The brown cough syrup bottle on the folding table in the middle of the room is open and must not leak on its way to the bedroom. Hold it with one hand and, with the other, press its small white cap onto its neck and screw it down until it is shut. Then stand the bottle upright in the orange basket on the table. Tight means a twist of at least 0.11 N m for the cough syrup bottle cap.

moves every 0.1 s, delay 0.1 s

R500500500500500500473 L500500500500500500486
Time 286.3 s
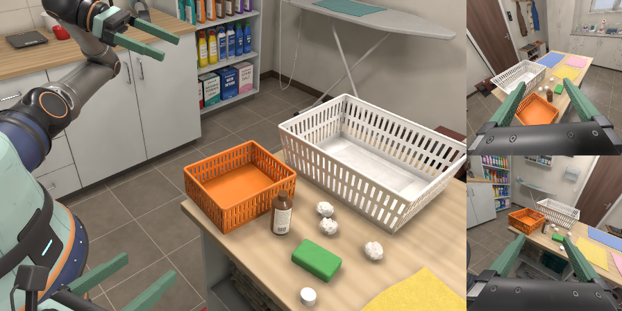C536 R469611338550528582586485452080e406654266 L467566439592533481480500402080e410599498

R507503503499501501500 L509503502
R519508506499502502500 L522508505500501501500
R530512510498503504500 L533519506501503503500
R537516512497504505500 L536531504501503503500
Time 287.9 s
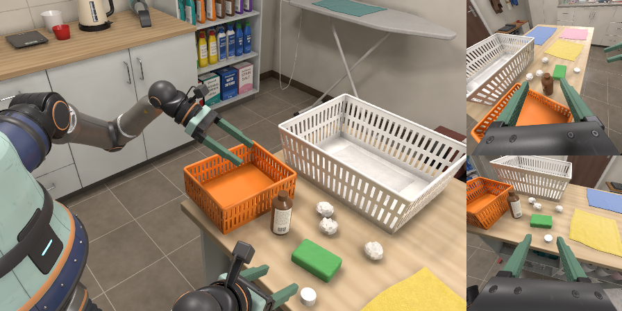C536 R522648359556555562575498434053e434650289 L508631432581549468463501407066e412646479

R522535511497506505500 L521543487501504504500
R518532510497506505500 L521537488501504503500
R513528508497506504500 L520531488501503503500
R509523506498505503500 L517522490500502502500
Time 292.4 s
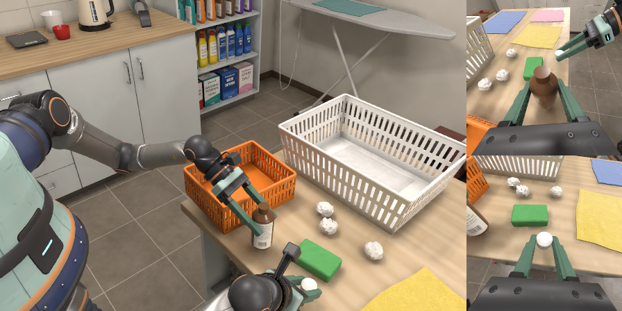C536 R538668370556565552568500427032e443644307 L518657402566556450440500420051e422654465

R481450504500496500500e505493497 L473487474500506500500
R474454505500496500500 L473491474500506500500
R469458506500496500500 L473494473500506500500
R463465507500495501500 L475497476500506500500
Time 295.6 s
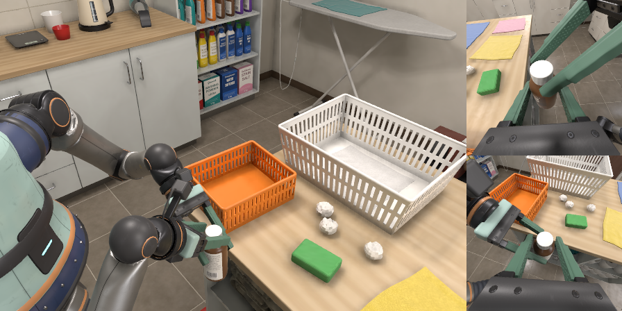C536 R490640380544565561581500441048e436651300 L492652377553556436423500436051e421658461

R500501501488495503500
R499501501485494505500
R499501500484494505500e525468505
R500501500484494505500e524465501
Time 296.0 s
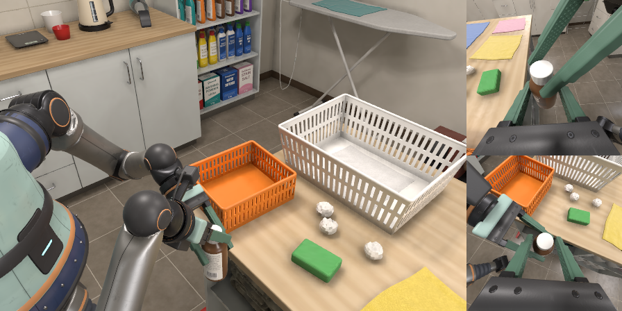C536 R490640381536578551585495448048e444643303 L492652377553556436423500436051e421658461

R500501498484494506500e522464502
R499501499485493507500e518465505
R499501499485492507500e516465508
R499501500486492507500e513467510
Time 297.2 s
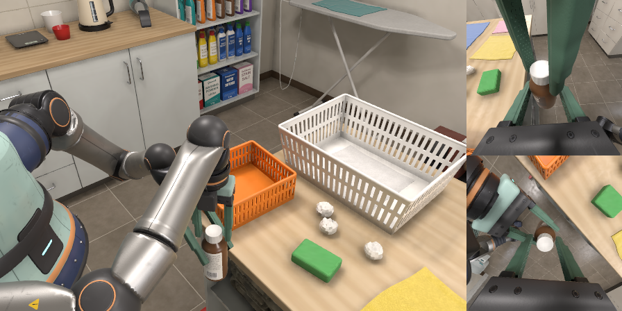C536 R489641379500600500599500484048e459601317 L492652377553556436423500436051e421658461

R500500499500462500500
R500499500501456500500
R499500500501454500500
R500500500501455500500
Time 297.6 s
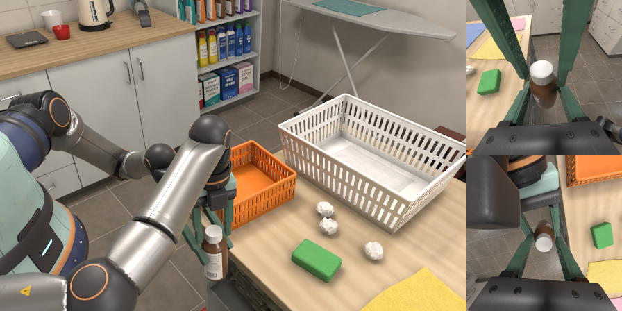C536 R490641379499600500591501542048e459595316 L492652377553556436423500436051e421658461

R500500500500454500500
R500500500500454499500
R500500500501454500500
R500500500501455500500
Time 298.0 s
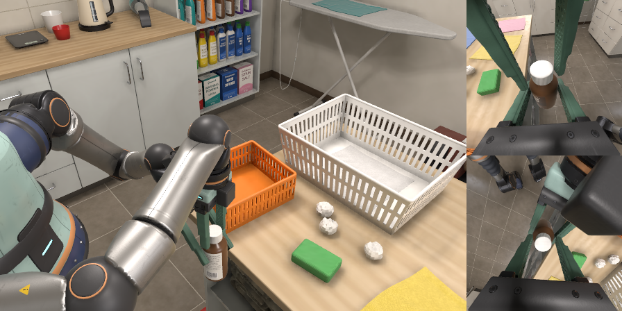C536 R489641379500600500543500590048e459595316 L492652377553556436423500436051e421658461

R500500500500461500500
R500500500500470500500
R500500500500484500500
R500500500500495500500
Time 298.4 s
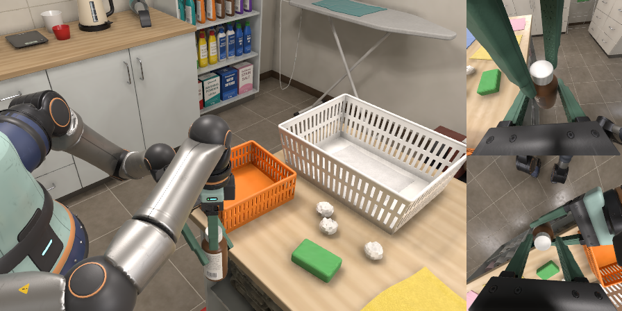C536 R490641379500600500492500600048e459594316 L492652377553556436423500436051e421658461

hold
R500500500500500500460
R500500500500500500460
R500500500500500500460
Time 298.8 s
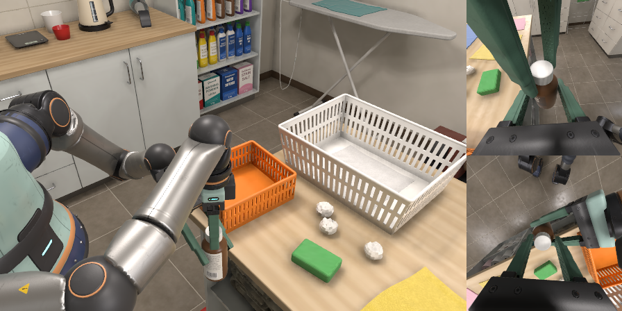C536 R490641379500600500490500599041e459594316 L492652377553556436423500436051e421658461

R499500501500500500463
hold
R499500502501500500500
hold
hold
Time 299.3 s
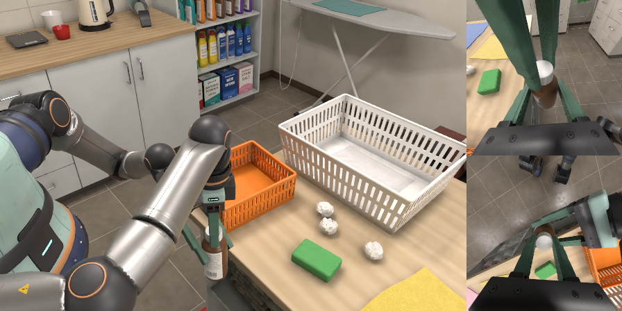C536 R490641379500600499490501599032e459594316 L492652377553556436423500436051e421658461

R499502502501500500507
R499504502501503500500
R499504502500514500500
R499503502500528500500
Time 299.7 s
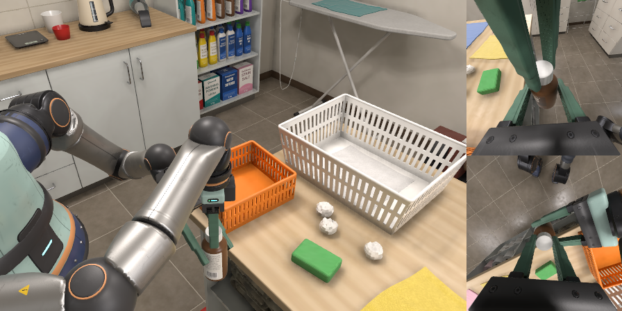C536 R490642379500600499494501600032e459594316 L492653377553556436423500436051e420658461

R500503503500542500500
R500503503500550500500
R500503503500554500500
R500502503500555500500 L499497498
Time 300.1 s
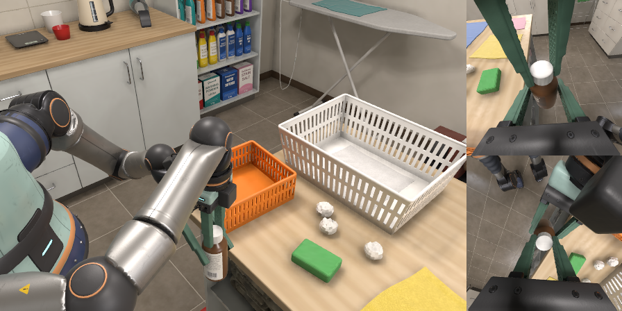C536 R490642379500600499556501583032e459594316 L492653377553556436423500436051e420658461

R500502503500556500500
R500502503500555500500
R501502503500555500500
R501502503500556500500
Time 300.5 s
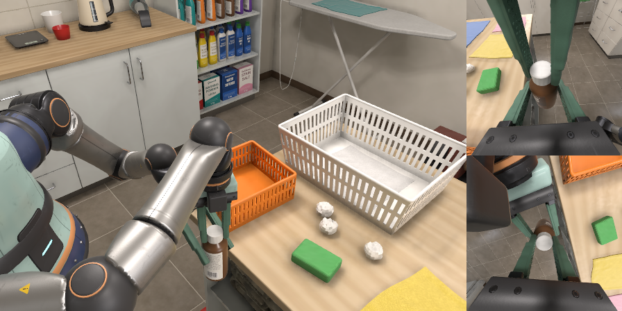C536 R490642379500600500599500515032e459594316 L492653377553556436424499435051e420658461

R501502502500556500500
R501502502500555500500e500505502
R501502501500556500500
R501502501500557500500
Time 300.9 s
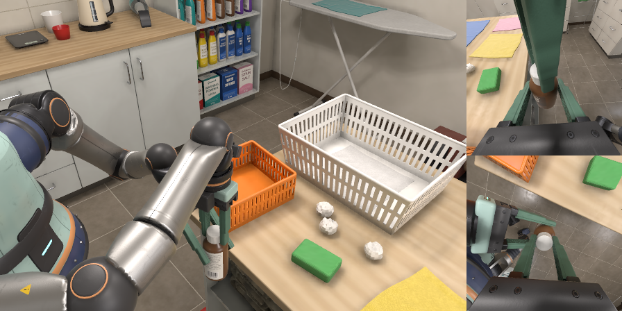C536 R490642379500600500578500437032e459595317 L492653378553556437424499435051e421658461

R502502501500557500500
R502502501500556500500
R501502500500556500500
R501502500500556500500e500497499
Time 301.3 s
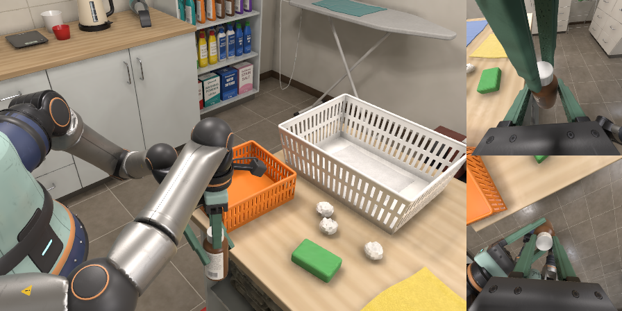C536 R491642379500600499505499400032e459596317 L492653377553556437424499435051e421658461

R501502500500555500500
R501502500500556500500
R500502500500557500500
R500502499500556500500
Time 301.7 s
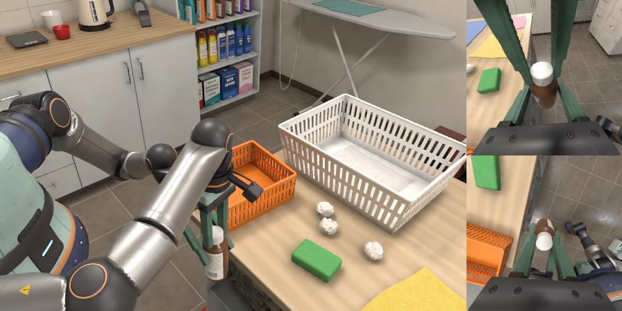C536 R490642379500600499429500429032e459595316 L492653377553557437424499436051e421658461

R500502500500555500500
R500502500500554500500
R500502500500546500500
R500502500500533501500
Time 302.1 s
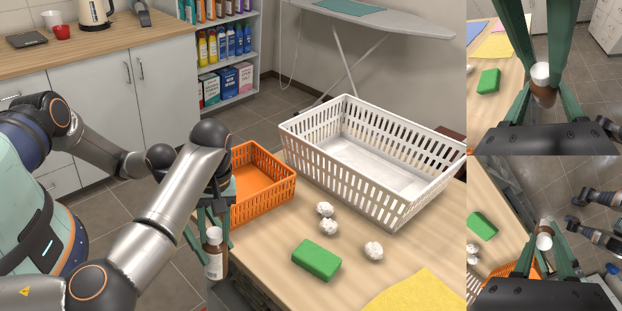C536 R490642379500600499400500500033e459595316 L492652377553556436423500436051e421658461

R500502500500519500500
R500502500500508500500
hold
hold
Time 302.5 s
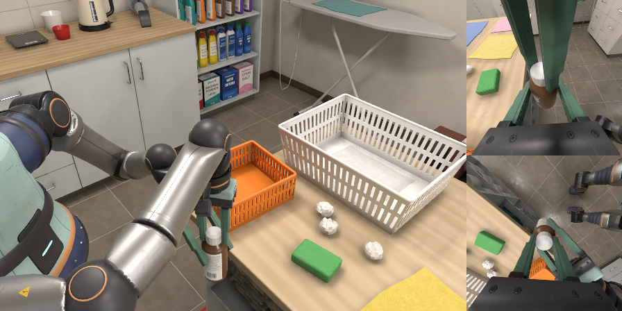C536 R490643379500600500403500522032e459595315 L492652377552556436423500437051e421658461

R501502500500501500521
hold
hold
hold
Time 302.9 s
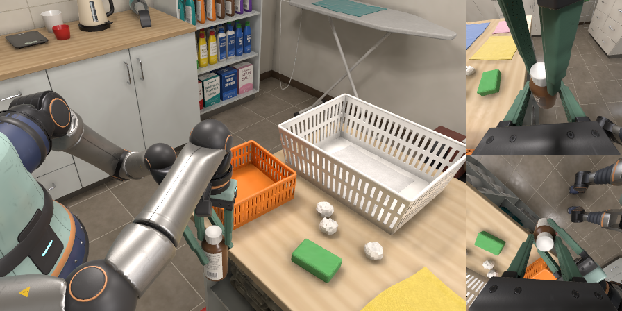C536 R490643379500600500403500523048e459595315 L492652377553555436423500436051e421658461

hold
hold
R499497500
R499491499
R500485498500499500500
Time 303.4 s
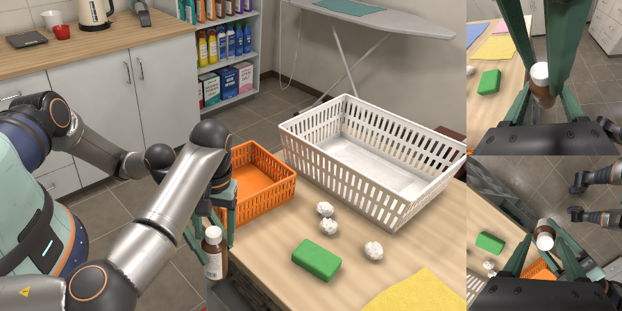C536 R490642379500600500403500523053e459595316 L492652377553556436423500436051e421658461

R501482497501498499500
R501481495502494496500 L500493502500499500500
R501480491502489493500 L501479505501496501500
R502481488502486491500 L504470514501493501500
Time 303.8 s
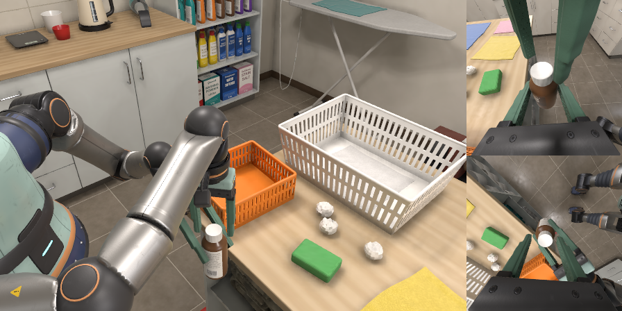C536 R490634377504600502401503516053e459591313 L492650378554556437424500435051e422658461

R503483485502485490500 L507469527501491501500
R502487482502485490500 L510475539501490501500
R501490480501485490500 L512481546501489500500e495489518
R502493479501486489500 L512487549501489500500e488491519
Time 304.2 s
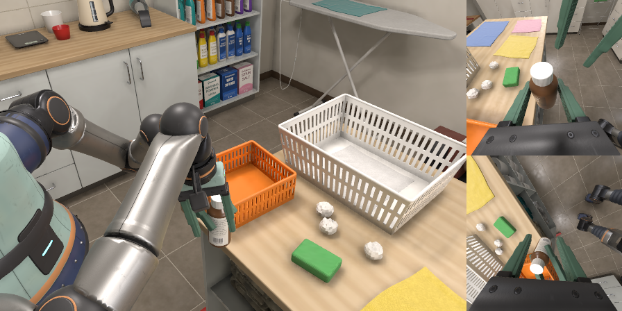C536 R491627370518598507402518494053e459588302 L495637391561557446434500425051e428653464

R502496479500486489500 L512491551500489500500
R502499480499486490500 L513495551500489500500
R502501482499486490500 L514497551501489500500
R502502483499486489500 L513499551501488500500
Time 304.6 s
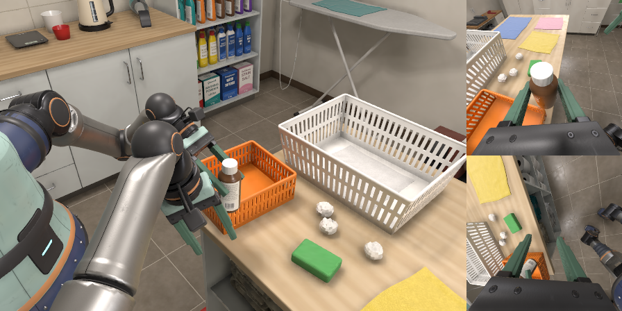C536 R492626361532594512410534473053e456589289 L501634413569558457447500415051e421649472

R502502484498486489500 L513501550500488500500e483499507
R502502486498488490500 L513505551500489499500e482503503
R502502487498490491500 L512511550500489499500
R501502491499494494500 L510520544500489499500
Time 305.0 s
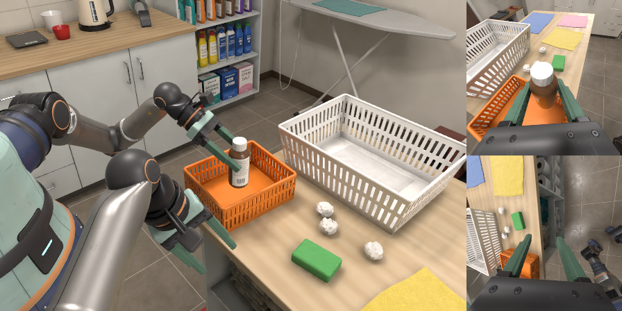C536 R493627354544588517423547456053e452591278 L506636436576557469462500408051e413648476

R500501495 L509529536500489499500
L507535525500489499500
L504536514500489499500
L501533506500492499500
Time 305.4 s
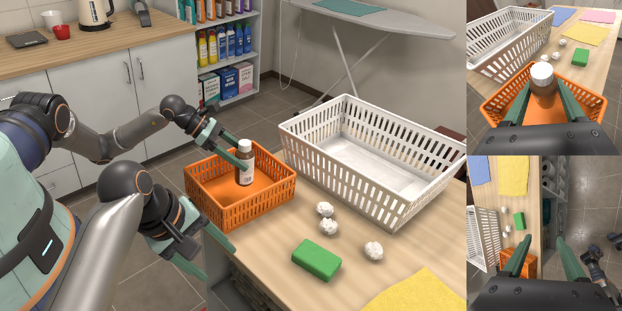C536 R493627352546587518427549453053e450593274 L509649450581556482478500403051e403653473

L500527502500496499500
L500522501
L500517500
L500511499
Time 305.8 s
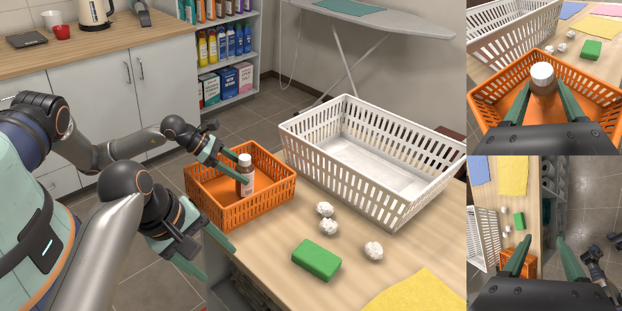C536 R493627352546587518427549453053e450593274 L510661451582555486483500401051e397658467

hold
hold
L500500500500500500521
hold
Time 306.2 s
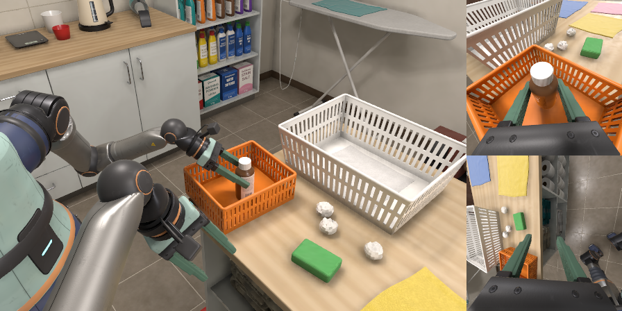C536 R493627352546587518427549453053e450593274 L510662451582555486483500401051e396659467

hold
hold
hold
hold
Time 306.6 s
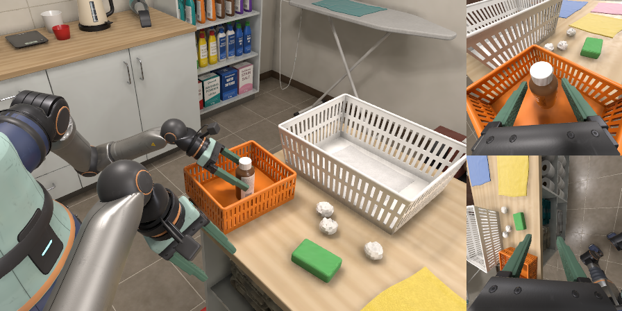C536 R493627352546587518427549453053e450593274 L510662451582555486483500401072e396659467

L498499500
L490492501
L481484503
L475476504
L474469504
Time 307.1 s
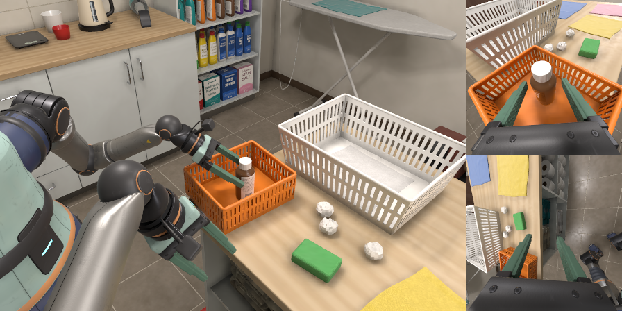C536 R493627352546587518427549453053e450593274 L505659451582555486483500401072e393658468

L476467504
L479467503
L483470503
L487474502
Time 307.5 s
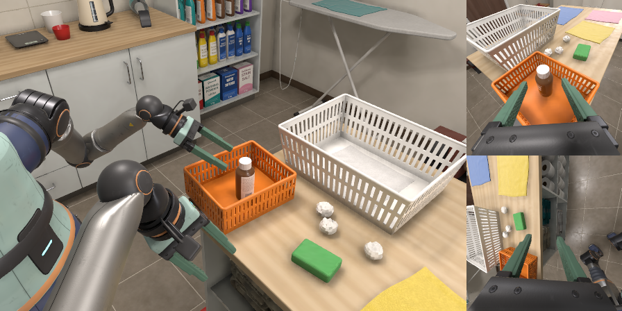C536 R493627352546587518427549453053e450593274 L495645453582555486483500401072e389654472

L494485501
hold
hold
hold
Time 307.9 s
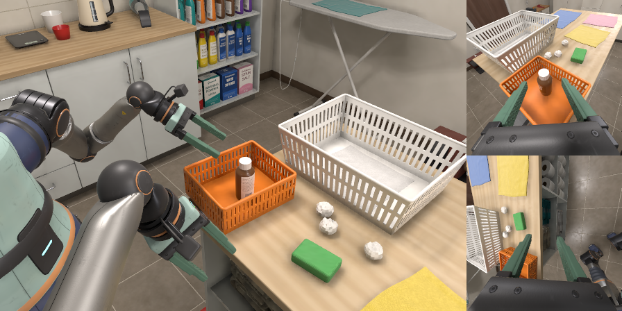C536 R493627352546587518427549453053e450593274 L491637454582555486483500401072e390652475

L500500500
hold
hold
hold
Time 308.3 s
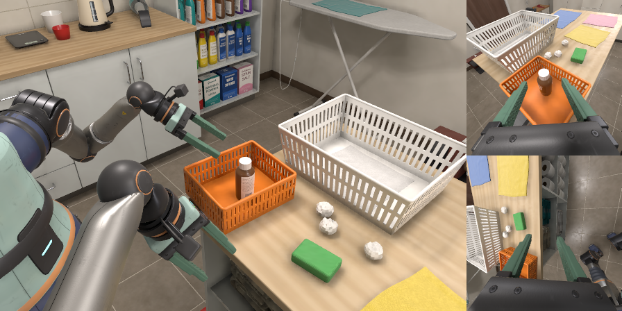C536 R493627352546587518427549453053e450593274 L491637454582555486483500401072e390652475

hold
hold
hold
hold
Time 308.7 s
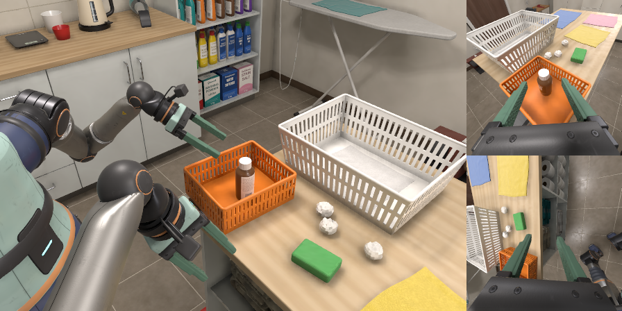C536 R493627352546587518427549453053e450593274 L491637454582555486483500401072e390652475

done
